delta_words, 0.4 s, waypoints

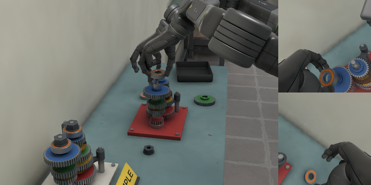R 18 488 1273, 0 100 0, -97 0 23, 62, tips 15 8 125, 24 85 125, 6 86 125, -10 40 66, -21 39 60. L 48 409 1042, 0 100 0, 97 0 -22, 38, tips 16 -20 124, 24 -73 125, 7 -73 126, -10 -41 58, -22 -40 53. Base. Camera 1435, -1 42 91, 100 2 0

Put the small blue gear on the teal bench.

R right 20 up 61 near 74 tipaway 0t500499499i500500500m500500500r500500500l500500500 L right 25 down 21 near 77 tipaway 0 close 15t504457483i496522494m499521492r499499498l500499498 B500500500
